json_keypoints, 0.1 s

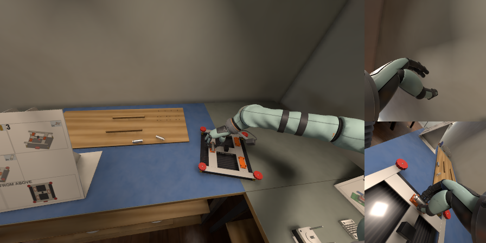R 486 -242 49, 2 -1 -100, 33 94 -1, 10, tips 13 29 104, 19 51 105, 5 51 105. L 567 389 452, 79 22 -57, -55 -16 -82, 43, tips 13 -11 104, 20 -67 106, 5 -67 105. Base. Head -12 30. Camera 190 -19 484, 73 -18 -66, -20 -98 4
{"right": {"points": [484.1, -240.2, 168.5, 481.2, -256.1, 48.7, 491.1, -227.5, 48.4], "thumb": [12.6, 28.5, 103.9], "index": [19.5, 51.4, 105.2], "middle": [5.0, 51.3, 104.9]}, "left": {"points": [471.9, 362.2, 520.4, 549.1, 383.9, 425.8, 583.9, 393.7, 477.4], "thumb": [13.1, -11.5, 104.5], "index": [19.7, -66.8, 105.7], "middle": [5.1, -67.3, 104.9]}, "base": [0.0, 0.0, 0.000], "head": [-0.211, 0.523]}

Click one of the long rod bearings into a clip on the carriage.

{"right": {"points": [485.2, -240.0, 168.1, 482.8, -250.9, 48.2, 489.3, -232.0, 48.0], "thumb": [12.6, 39.5, 100.9], "index": [18.4, 44.4, 103.2], "middle": [4.8, 45.7, 102.7]}, "left": {"points": [471.2, 362.4, 520.7, 548.5, 384.0, 426.1, 583.2, 393.9, 477.7], "thumb": [13.2, -11.6, 104.5]}}
